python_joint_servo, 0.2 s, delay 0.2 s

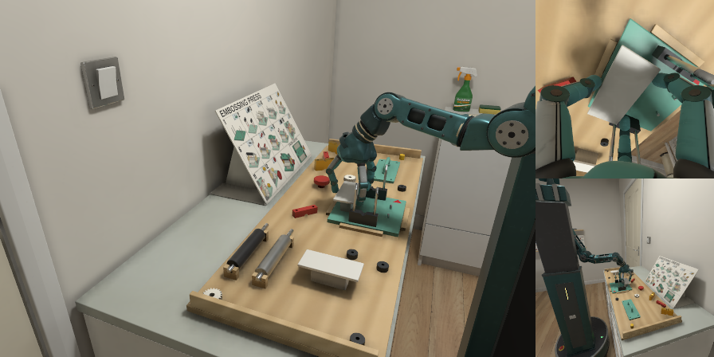R joints 113 22 74 16 -60 154, -84 -465 73, 0 0 -100, 0 100 0, 84, tips 0 -47 153, 45 26 153, -45 26 153. Torso joints 777. Base. Camera 834 -300 528, -83 -37 -42, -41 91 -1
arm.servo_j([1.964, 0.391, 1.293, 0.288, -1.042, 2.687])
arm.gripper.move(0.084)
arm.move_thumb(0.000, -0.047, 0.153)
arm.move_index(0.045, 0.026, 0.153)
arm.move_middle(-0.045, 0.026, 0.153)
torso.move(0.777)
base.move(0.000, 0.000, 0.000)

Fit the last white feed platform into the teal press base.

arm.servo_j([1.964, 0.391, 1.296, 0.288, -1.043, 2.687])
arm.gripper.move(0.099)
arm.move_thumb(0.000, -0.057, 0.152)
arm.move_index(0.050, 0.029, 0.153)
arm.move_middle(-0.050, 0.029, 0.153)
